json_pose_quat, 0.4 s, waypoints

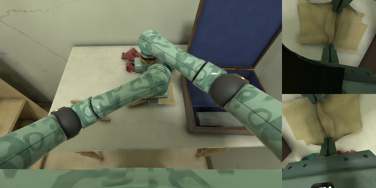R 535 -30 55, 0 0 -100, -8 100 0, 2. L 430 -40 55, 27 2 -96, 8 -100 0, 2. Base. Head 0 58. Camera 133 0 566, 53 0 -85, 0 -100 0
{"right": {"position": [0.535, -0.030, 0.055], "rotation": [0.002, 0.042, -0.999, -0.001], "gripper": 0.002}, "left": {"position": [0.430, -0.040, 0.055], "rotation": [0.005, -0.990, -0.038, -0.138], "gripper": 0.002}, "base": [0.000, 0.000, 0.000], "head": [0.001, 1.013]}

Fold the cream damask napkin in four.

{"right": {"position": [0.535, -0.030, 0.089], "rotation": [0.004, 0.040, -0.999, 0.001], "gripper": 0.004}, "left": {"position": [0.430, -0.041, 0.088], "rotation": [0.006, -0.990, -0.039, -0.137], "gripper": 0.004}, "head": [0.009, 1.012]}
